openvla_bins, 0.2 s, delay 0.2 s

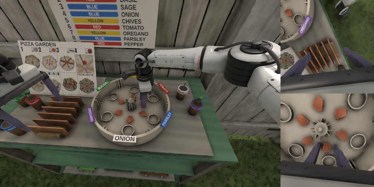R 15 45 624, 0 69 72, -15 -71 69, 49. L -358 68 426, 0 69 72, -36 67 -65, 128. Base. Head -5 46. Camera 523, 0 -69 -72

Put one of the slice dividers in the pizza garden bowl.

131 113 114 128 130 131 97 120 134 128 128 117 116 175 128 128 128 128 128
